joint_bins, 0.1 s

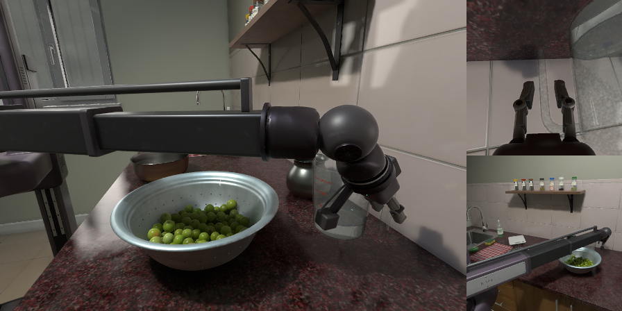R joints -47 256 260 31 -62 -46, 724 857 87, -2 65 -76, -100 6 8, 26. Torso joints 585. Camera 931 472 293, -87 41 -27, 44 90 -4

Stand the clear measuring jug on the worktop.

129 126 126 129 127 127 96 128
